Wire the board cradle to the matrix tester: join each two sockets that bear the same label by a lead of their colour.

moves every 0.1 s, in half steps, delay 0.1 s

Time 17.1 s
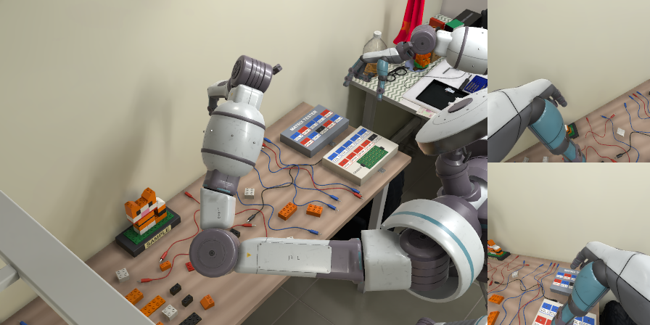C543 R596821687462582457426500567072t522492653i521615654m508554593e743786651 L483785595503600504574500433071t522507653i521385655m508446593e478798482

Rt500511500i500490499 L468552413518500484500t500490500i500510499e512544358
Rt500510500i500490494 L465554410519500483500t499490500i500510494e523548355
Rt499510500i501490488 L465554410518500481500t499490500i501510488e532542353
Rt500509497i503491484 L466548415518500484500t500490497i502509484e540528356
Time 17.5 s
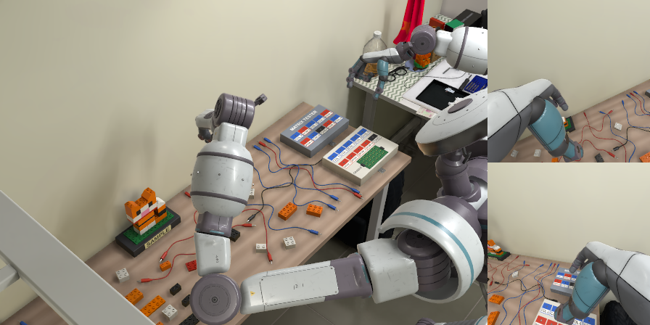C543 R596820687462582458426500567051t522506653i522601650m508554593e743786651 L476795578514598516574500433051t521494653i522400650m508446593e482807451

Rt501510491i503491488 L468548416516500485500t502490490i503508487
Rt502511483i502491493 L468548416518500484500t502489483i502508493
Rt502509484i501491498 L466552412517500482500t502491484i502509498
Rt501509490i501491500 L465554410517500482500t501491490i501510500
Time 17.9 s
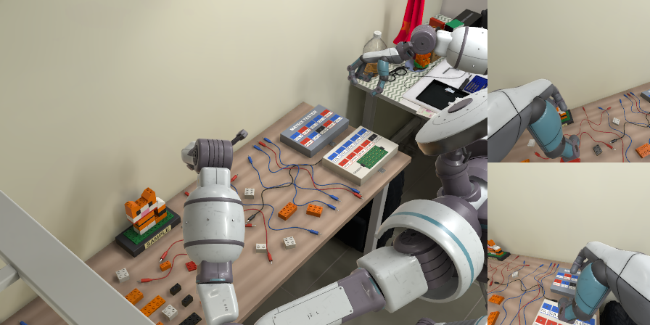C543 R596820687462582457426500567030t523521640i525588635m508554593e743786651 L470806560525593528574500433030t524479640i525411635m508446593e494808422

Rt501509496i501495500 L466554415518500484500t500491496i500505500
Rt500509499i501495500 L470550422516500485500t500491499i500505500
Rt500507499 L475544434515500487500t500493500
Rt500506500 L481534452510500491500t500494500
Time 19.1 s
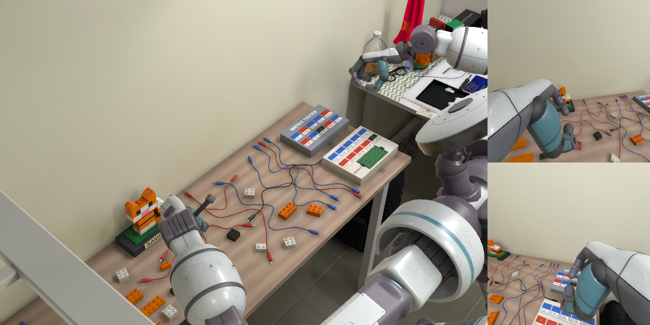C543 R596820687462582457426500567007t524538633i526577635m508554592e743786651 L462820538538582543574500433006t525462632i527425634m509446592e512785395

R486498499500506500500 Li499497501m500500501
R468494497500514503500
R451492496500520503500
R432494494501528501500
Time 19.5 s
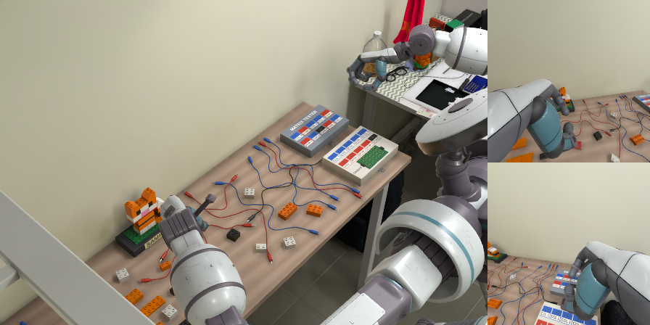C543 R591820687458581460431500572007t524538633i527578635m508554593e740789654 L462820538538582542574500433008t525462633i526422635m509446593e512785395

R415496493501534501500e437542541
R404500492501538501500e421548547
R401504492500540503500e407550549
R403514491500542503500
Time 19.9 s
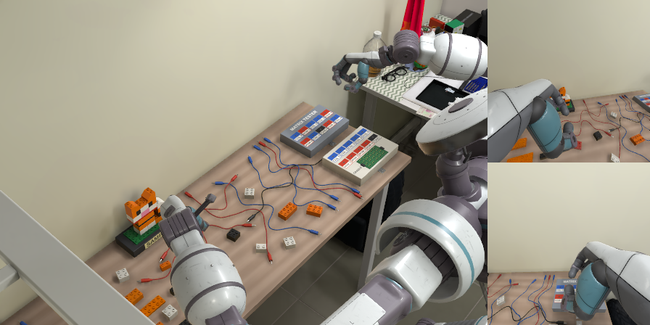C543 R573819686449581471450499587007t524538633i527578635m508554593e724799663 L462820538538582542574500433008t525462633i526422635m509446593e512785395

R403518491503542503500
R406522491503540503500
R408526491503538503500
R411532491501538501500
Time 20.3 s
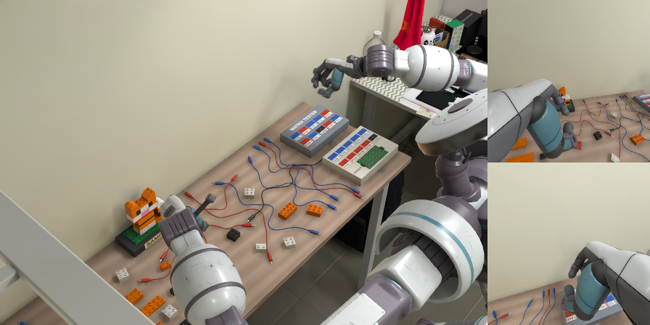C543 R553823685441580487477499597007t524538633i527578635m508554593e700811671 L462820538538582542574500433008t525462633i526422635m509446593e512785395

R411540491501538501500
R411548491501540501500e365550505
R414554491501540501500e366548497
R418560490501540501500e369548489
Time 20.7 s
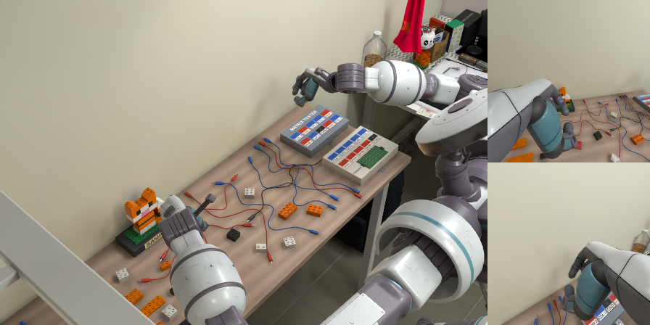C543 R534831684438579504504499600007t524538633i527578635m508554593e673822672 L462820538538582542574500433008t525462633i526422635m509446593e512785395

R423570489501540501500e372552480
R428570492501540501500e380548474
R437574492500540500500e390546467
R445580493500538500500e399544462
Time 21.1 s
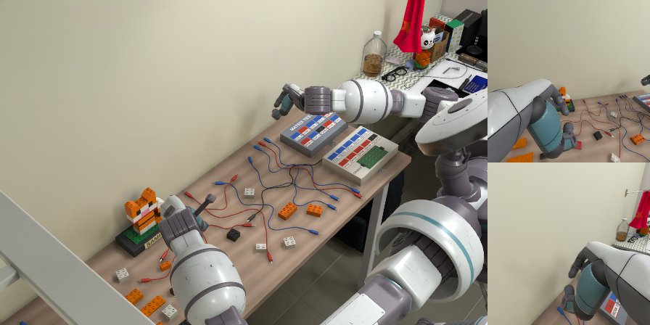C543 R519844683440577521532499595007t524538633i527578635m508554593e648832667 L462820538538582542574500433008t525462633i526422635m509446593e512785395

R449588492501538501500e405546457
R456592493501540501500e412548453
R462592494501538501500e419546449
R472590496500532500500e437540454
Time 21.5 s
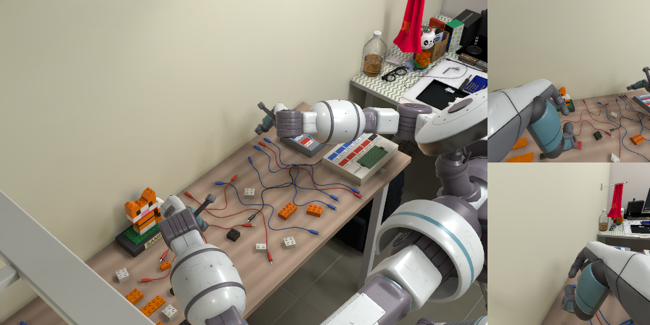C543 R509862683447577536556500583007t524538633i527578635m508554593e630842658 L462820538538582542574500433008t525462633i526422635m509446593e512785395

R483580496500522500500e455534462
R492568497500514500500e476528473
R496552498
R500536500
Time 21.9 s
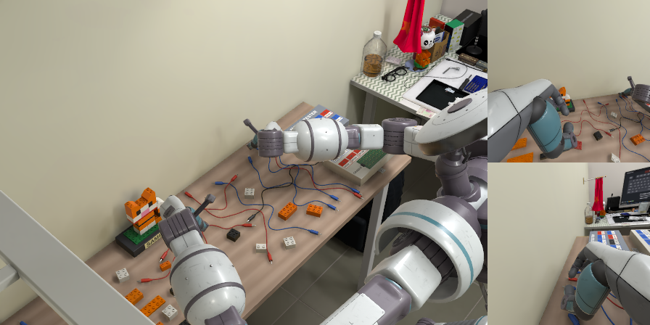C543 R506877682453576544568500574007t524538633i527578635m508554593e624847652 L462820538538582542574500433008t525462633i526422635m509446593e512785395

R500524500
R500514500
R500506500
hold
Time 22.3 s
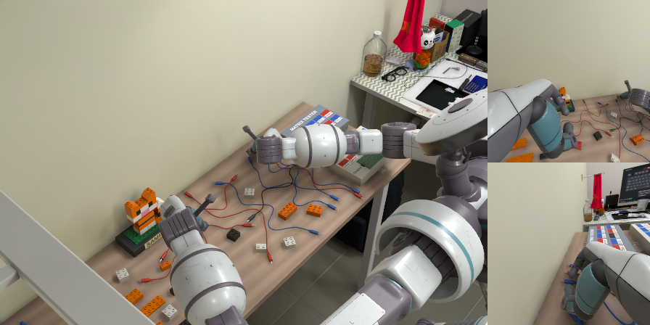C543 R506882682453576544568500574007t524538633i527578635m508554593e624849651 L462820538538582542574500433008t525462633i526422635m509446593e512785395

hold
R508504503
R518508505
R524514508
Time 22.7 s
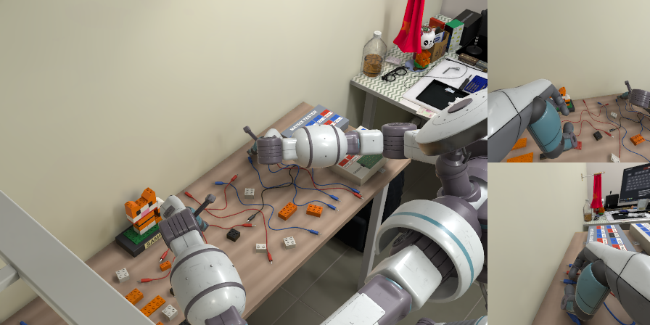C543 R507883683453576544568500574007t524538633i527578635m508554593e626850651 L462820538538582542574500433008t525462633i526422635m509446593e512785395

R525518510
R517522507e517504504
R504522502e506502500
R496516504
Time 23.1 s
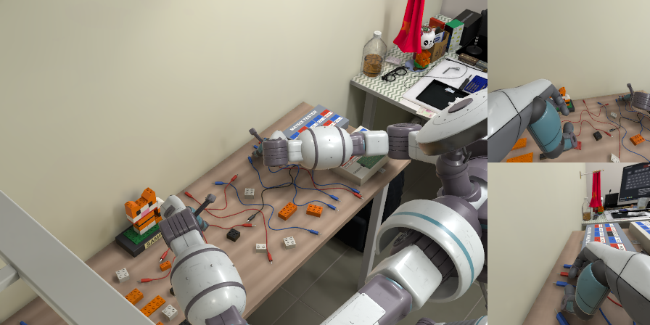C543 R511887684452576544568500574007t524538633i527578635m508554593e630851652 L462820538538582542574500433008t525462633i526422635m509446593e512785395

R493512507
R488504511
R487502512
R487504512i499501500
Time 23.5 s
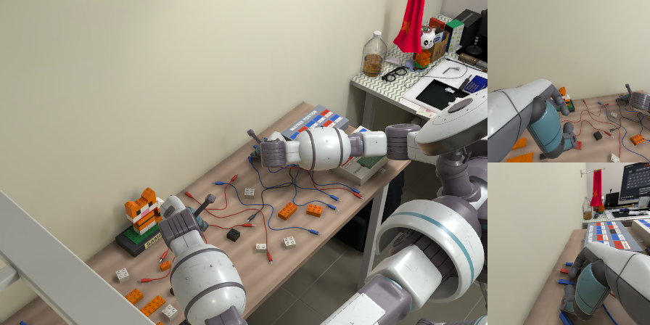C543 R509888686453576544568500574007t524538633i527578635m508554593e628851651 L462820538538582542574500433008t525462633i526422635m509446593e512785395

R490506509
R494506505
R497506503
hold
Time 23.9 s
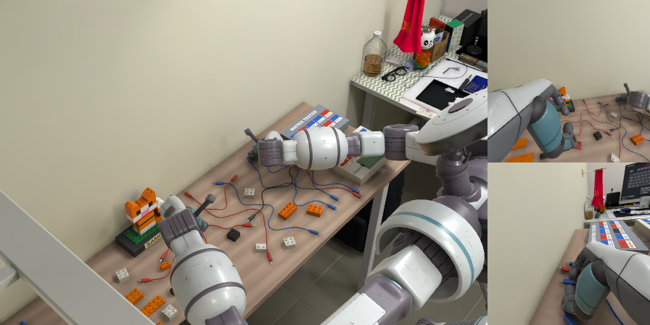C543 R507889687453576544568500574007t524539633i526578635m508554593e627851651 L462820538538582542574500433008t525462633i526422635m509446593e512785395

hold
hold
R499506501t500503500i500497500
R497504503500502500500t500504500i501496500
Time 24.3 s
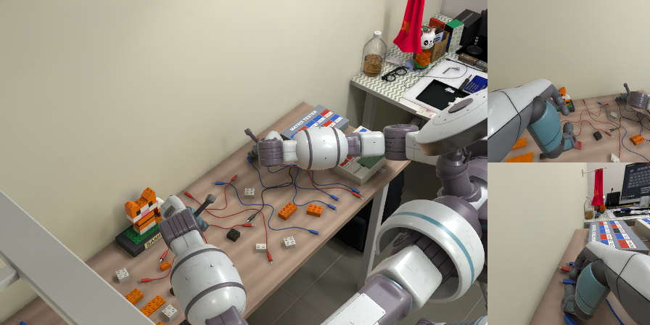C543 R507889687453576544568500574006t524539633i526578635m508554593e626851651 L462820538538582543574500433008t525462633i526422635m509446593e512785395

R497504503t500504500i501496500
Rt499503500i500496500
Rt499502500i500496500
Rt499503500i500496500
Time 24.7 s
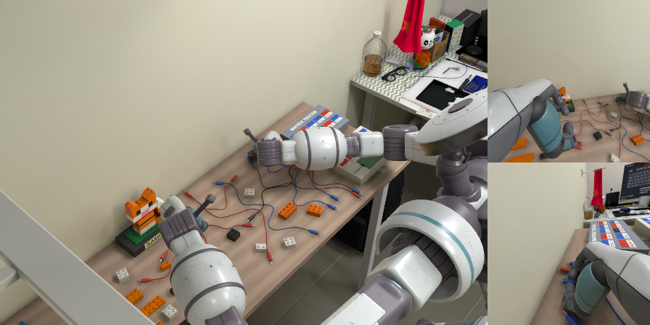C543 R507889687453576544568500573000t525543633i527572635m508554593e626851650 L462820538538582542574500433008t525462633i526422635m509446593e512785395

Ri501496500
Rt500499500i500500501
Rt500502499i500498499m500500499
Rt500504498i500496497m500500496
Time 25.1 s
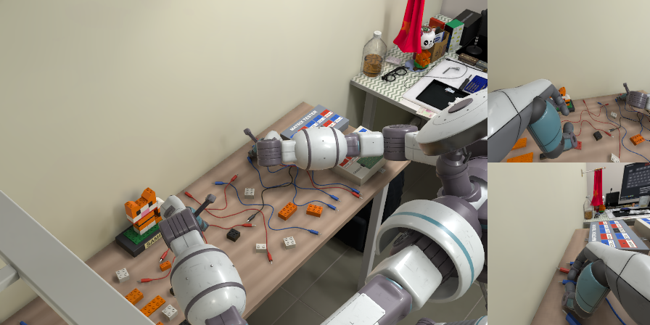C543 R507889687453576544568500573000t525544633i527571636m508554592e626851650 L462820538538582542574500433008t525462633i526422635m509446593e512785395

Rt500506498i501494497
Ri501495498m500500496
Rm500500496
Rm500500496
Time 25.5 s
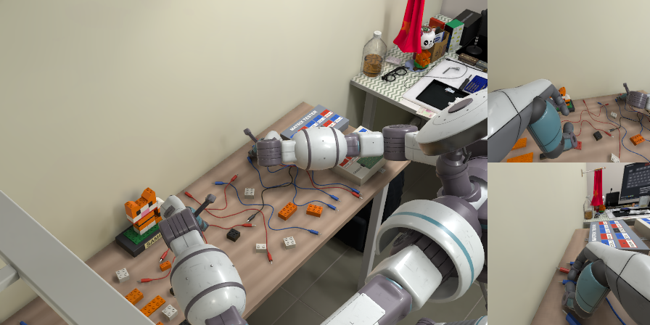C543 R507889687453576544568500573000t525545633i527570635m508554587e626851650 L462820538538582542574500433008t525462633i526422635m509446593e512785395

Rm500500496
Rm500500496
hold
Rm500500496
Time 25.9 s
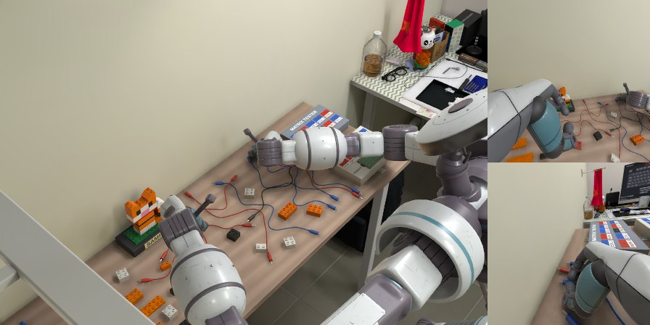C543 R507889687453576544568500573000t525545633i527570635m508554582e626851650 L462820538538582542574500433008t525462633i526422635m509446593e512785395

Rt500506497i501494497m500501497
R500500500t500508496i501492496
R500494500
R500486500t501507497m500501499
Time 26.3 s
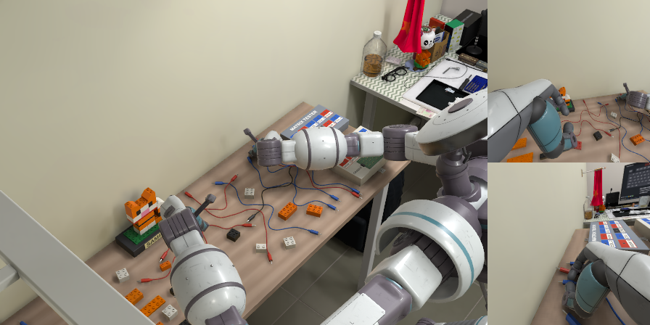C543 R507889687453576544568500573000t524545633i527570635m508555579e626851650 L462820538538582542574500433008t525462633i526422635m509446593e512785395

R500478500t501504498i501495498
R500470500i501496499e498484510
R500466500t500504499i501496498
R500468500
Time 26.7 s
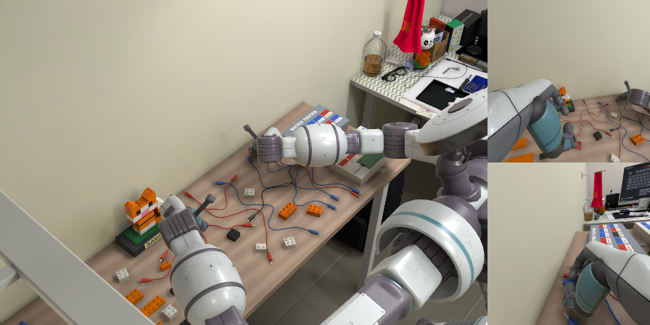C543 R507883687453576544568500573000t525545633i527570636m508556578e625848652 L462820538538582542574500433008t525462633i526422635m509446593e512785395

R501476501
R501486501
hold
hold
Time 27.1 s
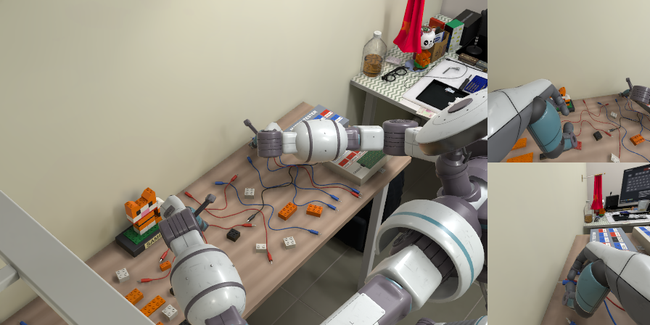C543 R507879687453576544568500573000t524545633i527570636m508556578e625847652 L462820538538582542574500433008t525462633i526422635m509446593e512785395

hold
R500500500
hold
R500496500500498497500
R501490501502494493500
R504478502504490486500
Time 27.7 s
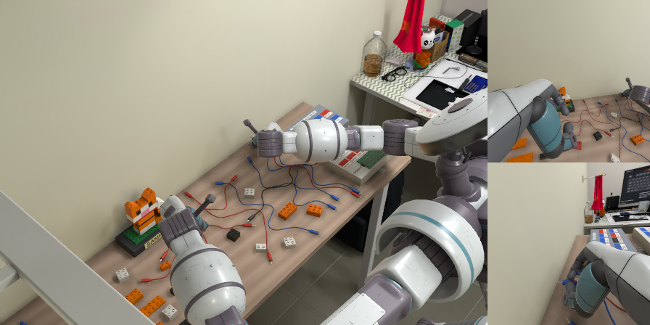C543 R507879687454577544567498574000t524545633i527570636m508556578e625846653 L462820538538582542574500433008t525462633i526422635m509446593e512785395

R504468502504486480500
R506460500506482476500e503458524
R510460502506478471500
R511456503506478471500
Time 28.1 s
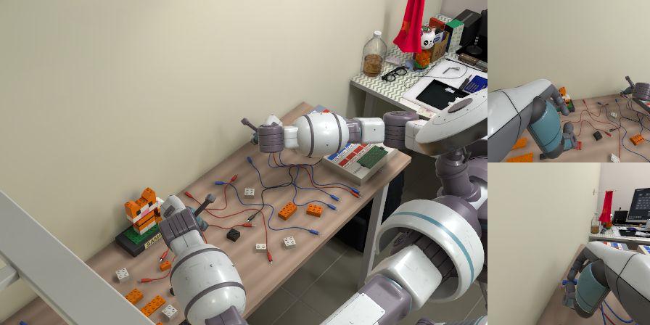C543 R509871688462583542556484582000t524545633i527570636m508556578e626839657 L462820538538582543574500433008t525462633i526422635m509446593e512785395

R513458502506478471500t501504498
R514460504506478471500
R517458504506478471500
R520460504506478471500e517452525
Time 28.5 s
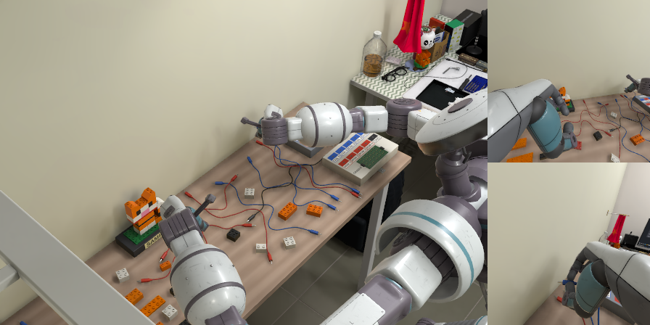C543 R512863688474588540537470588000t524545633i527570636m508556578e628831662 L462820538538582543574500433008t525462633i526422635m509446593e512785395

R521464503506478471500
R524464506506478471500
R524466503506476471500
R527468506506478471500
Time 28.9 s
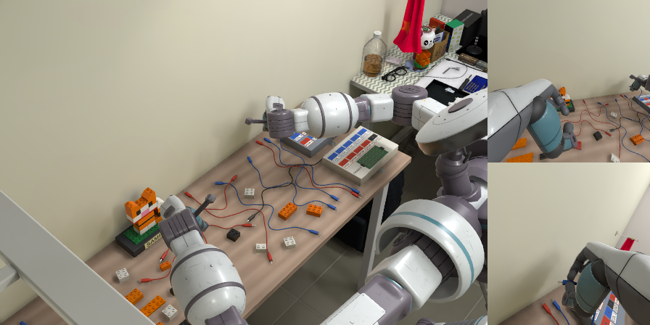C543 R518855689487590542514460591000t524545633i527570636m508556578e633821667 L462820538538582543574500433008t525462633i526422635m509446593e512785395

R528470504506478471500
R531474504506478471500
R531474504506478471500e530458519
R534478505506478471500e533458519
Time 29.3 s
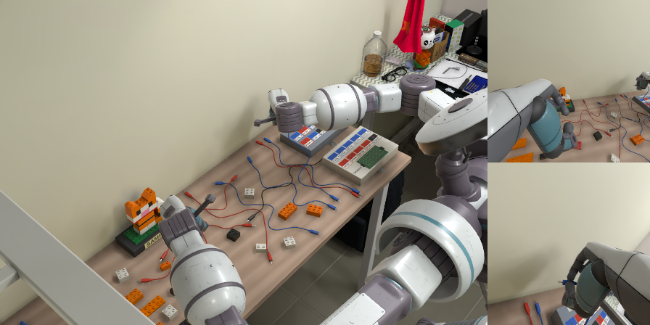C543 R524849690500589545490455589000t524545633i527570636m508556578e639814671 L462820538538582543574500433008t525462633i526422635m509446593e512785395

R537480505506478471500t501505498
R538484506506478471500t501504498i500497498
R538486506506478471500
R539490505506478471500
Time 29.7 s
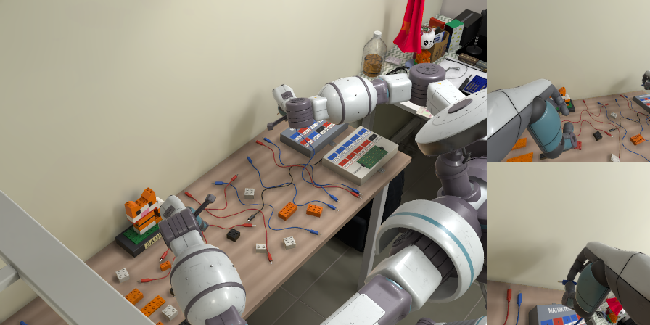C543 R533845691511586550467456583000t525545633i527570635m508556578e647807674 L462820538538582543574500433008t525462633i526422635m509446593e512785395

R539494505506478471500
R539496505506478471500
R541500504506478471500e539470508
R542504505506478471500
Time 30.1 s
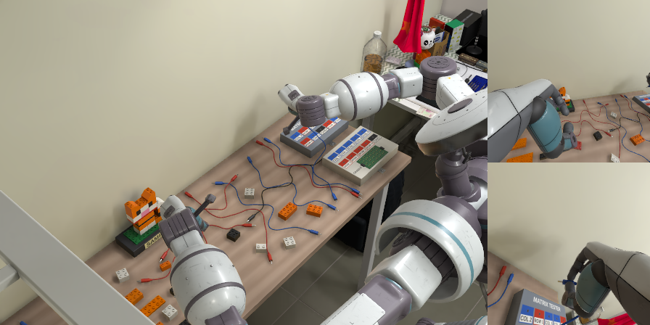C543 R542845693521580557445462574000t525545633i527570635m508556578e655801676 L462820538538582543574500433008t525462633i526422635m509446593e512785395

R539506505506478471500i501496498
R539512505504478469500
R539514505506478471500
R538522503506478471500t500504498
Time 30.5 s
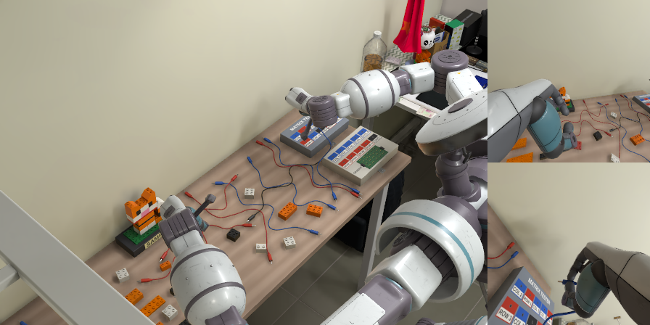C543 R550846694527572564426473562000t525545633i527570635m508556578e664798677 L462820538538582543574500433008t525462633i526422635m509446593e512785395

R535526503506478471500
R530532503504480475500
R524540503504484478500e523494501
R515548502504488483500
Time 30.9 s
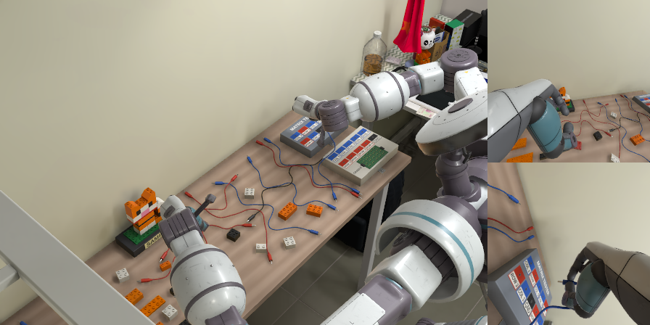C543 R557853695531563571414486549000t525545633i527570635m508556578e670797677 L462820538538582543574500433008t525462633i526422635m509446593e512785395

R510554502502492490500
R506558500
R501550501
R500538500500500500500
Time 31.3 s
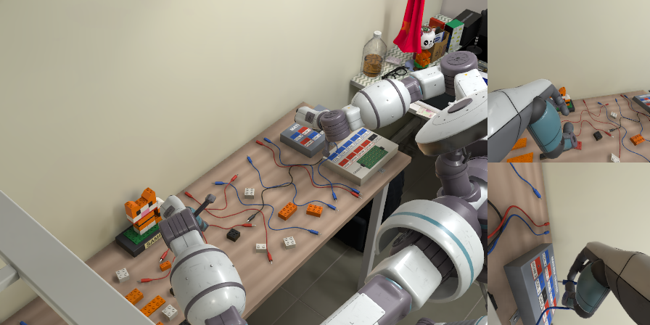C543 R558864695531561573412490546000t524545633i527570635m508556578e671801677 L462820538538582542574500433008t525462633i526422635m509446593e512785395

R500526500e494504500
R499516499e494500500
R499506499
hold
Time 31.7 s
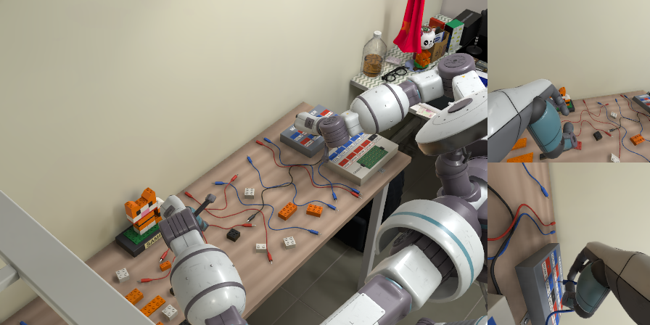C543 R558868695531561573412490546000t524545633i527570635m508556578e670802676 L462820538538582542574500433008t525462633i526422635m509446593e512785395

hold
R500500500
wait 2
R501504501501500499500
R501508501
R503514503504500499500
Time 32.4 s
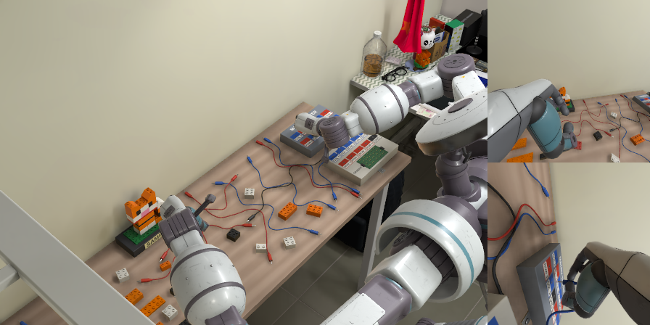C543 R558868695531560573412490546000t524545633i527570635m508556578e669803676 L462820538538582542574500433008t525462633i526422635m509446593e512785395

R503514503506500497500
R504516502
R501514501501500499500
R500512500
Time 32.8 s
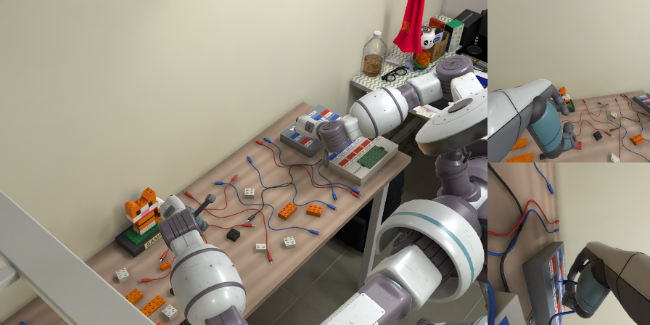C543 R559871696532558575412490546000t524545633i527570635m508556578e669804676 L462820538538582542574500433008t525462633i526422635m509446593e512785395

R500510500
R501506499
hold
hold
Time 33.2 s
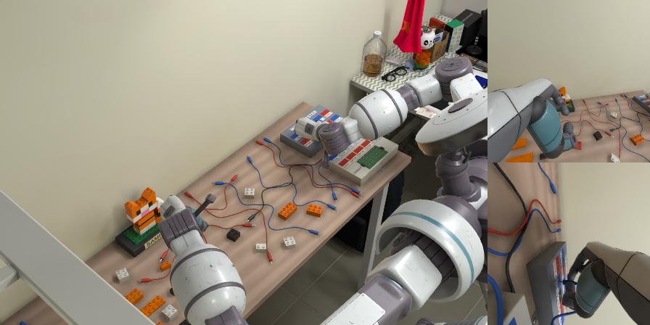C543 R559873696532558575412490546000t524545633i527570635m508556578e669805676 L462820538538582542574500433008t525462633i526422635m509446593e512785395

hold
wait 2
Ri501495497m500500501
Rt501506498i501493497
R500504500
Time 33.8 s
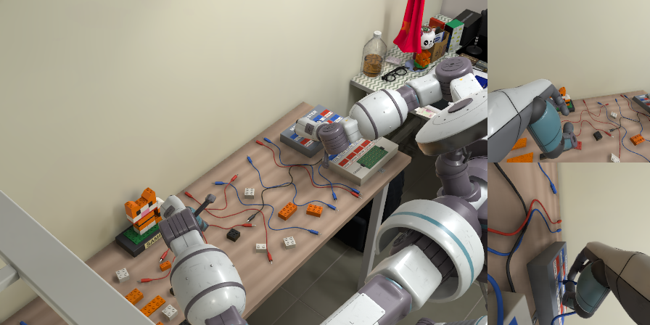C543 R559873696532558575412490546000t524545633i527570635m508556579e669805676 L462820538538582542574500433008t525462633i526422635m509446593e512785395

R500506500
R501508501t501507497i501492496m500500499
R501508501t501509496i502491495
Rt501510495i502490494
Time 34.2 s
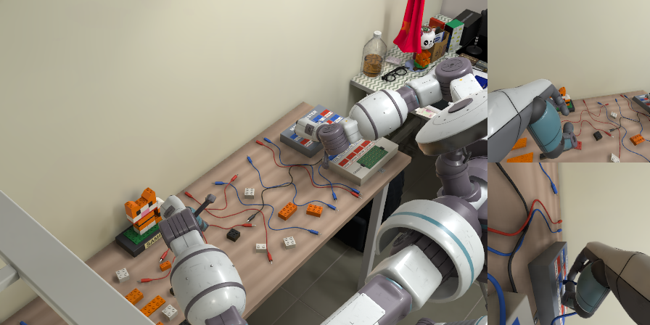C543 R559874696532558575412490546000t524545633i527570636m508556579e669806676 L462820538538582542574500433008t525462633i526422635m509446593e512785395

Rt502512494i503488493
Rt502513493i503487492
Rt502514493i502485491
hold
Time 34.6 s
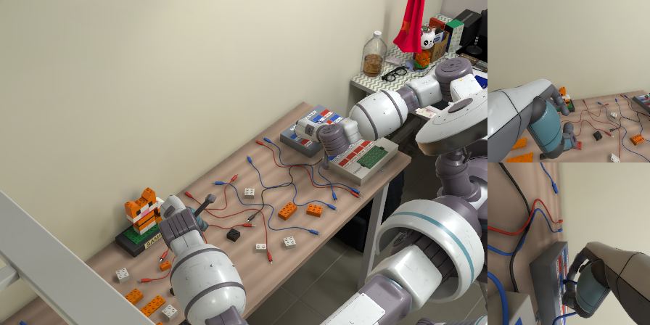C543 R559874696532558575412490546000t524546633i529570636m508556578e669806676 L462820538538582542574500433008t525462633i526422635m509446593e512785395

R500502500t503514493
R500504500t503510495i503488493
R500510500t502506497i501492495
R500516500t502507497i501491495
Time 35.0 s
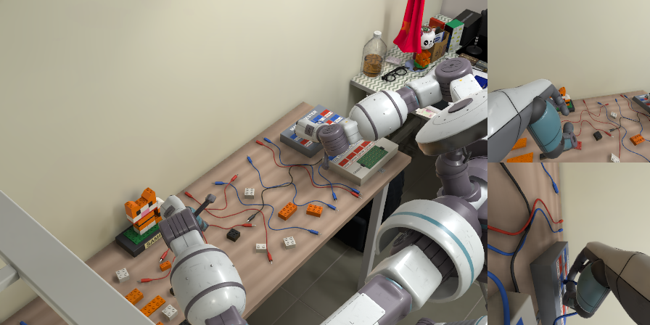C543 R559874696532558575412490546000t523546633i528570636m508556578e668806676 L462820538538582542574500433008t525462633i526422635m509446593e512785395

R501520501t502509496i501490494
R501520501t503510495i503488493e494502500
R501516499t503512494i503487492
R501512499t504513494i503486492
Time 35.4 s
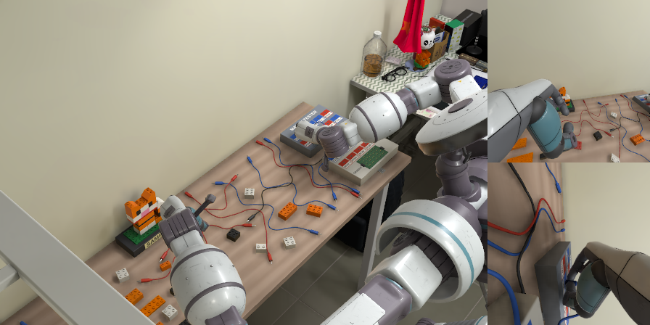C543 R559877696532558575412490546000t523545633i528570636m508556578e668806676 L462820538538582542574500433008t525462633i526422635m509446593e512785395

Rt503514493i502485491
Rt502514493
L497502503
hold
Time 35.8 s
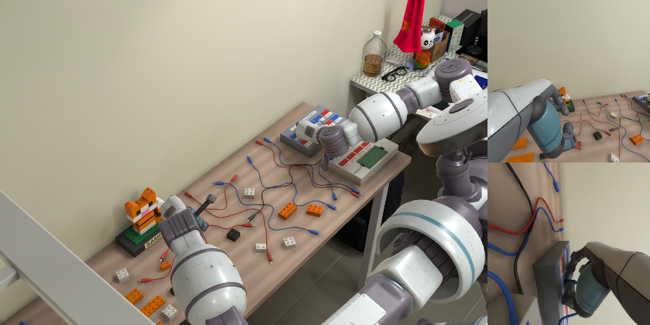C543 R559876697532558575412488546000t525545634i535569636m508556578e668806676 L462820537538582543574500433008t525462633i526422635m509446593e512785395

hold
hold
R503510497
R501502499t501511494i495488493
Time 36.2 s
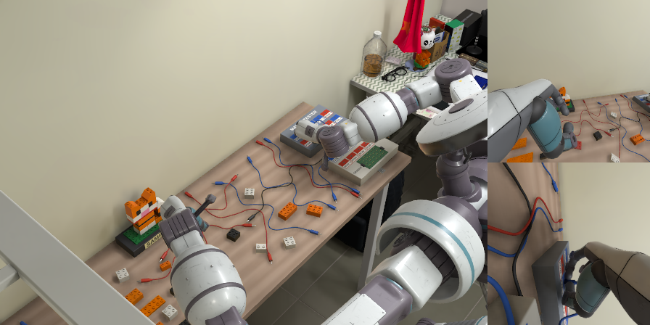C543 R559876697531558575412487546000t525545634i535569635m508556578e668806676 L462820537538582543574500433008t525462633i526422635m509446593e512785395

R501500499t500504498i497495498
Rt501499500i501500500
hold
R501498501t500498500i501501499
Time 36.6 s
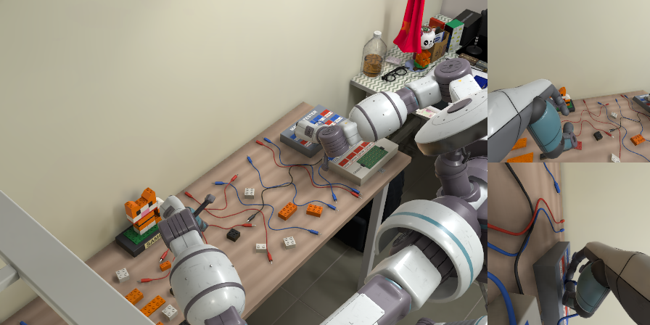C543 R559876696532558575412490546000t525545634i534570636m508556578e668806676 L462820538538582542574500433008t525462633i526422635m509446593e512785395

Rt500498500i501501499
Rt499496500i499504500m500499504
Rt500496500i498506500m500499506
Ri497504500m500499508
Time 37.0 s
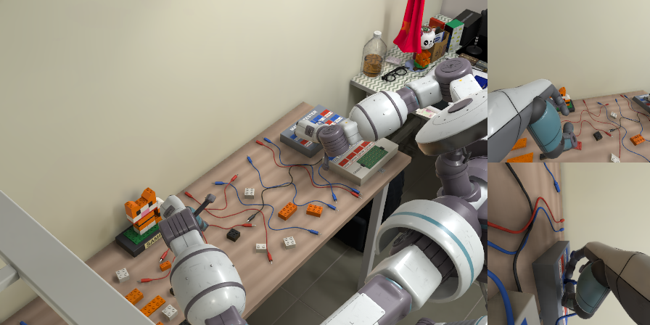C543 R559875696532558575412490546002t524541634i534573635m508555581e669806676 L462820538538582542574500433008t525462633i526422635m509446593e512785395

Rt500499500i495502500m500500507
Rm500500507
Ri497500500m500500505
Ri498500500
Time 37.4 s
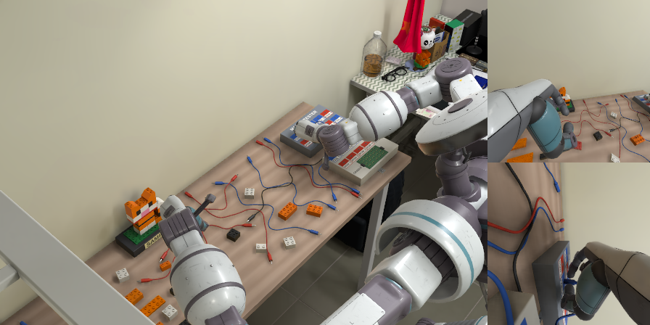C543 R559875696532558575412490546006t524540634i529576635m508555590e669806676 L462820538538582542574500433008t525462633i526422635m509446593e512785395

Ri498500500m500500502
R500498500
R501490501
R503480503
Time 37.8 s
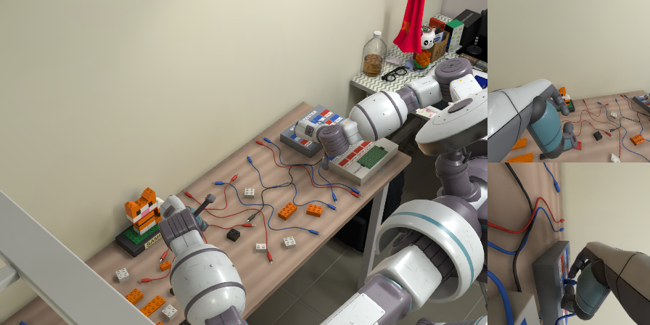C543 R559875696532558575412490546005t524540634i526576635m508555593e669806676 L462820538538582542574500433008t525462633i526422635m509446593e512785395

R504474504
R504472504t500502500i500498500
R503476503t500505500i501495500e504484502
R503484503t500505500
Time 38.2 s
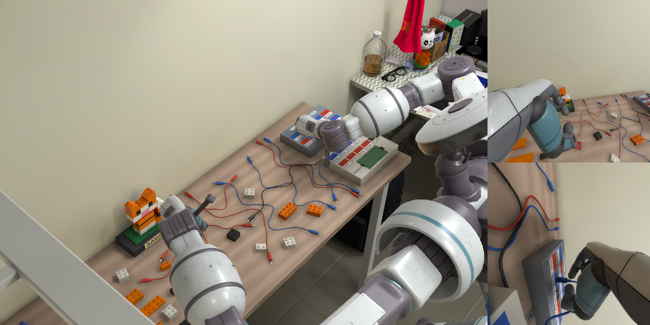C543 R560870697532558575412490546004t524541634i527575635m508555593e671803676 L462820538538582542574500433008t525462633i526422635m509446593e512785395

R501492501t500504500i501495500
Rt500503500i500495500
Rt500503500i500495500
Rt500504500i501495500
